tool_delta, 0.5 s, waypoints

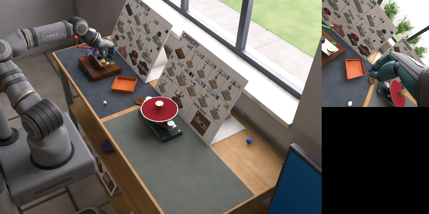R -225 851 1264, 0 100 0, 88 0 47, 0, tips 13 35 104, 20 41 105, 6 41 105. Base. Camera 1043, 0 66 75, 100 0 0

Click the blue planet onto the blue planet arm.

R500500500t500503500i499499500m500499500 B516357501
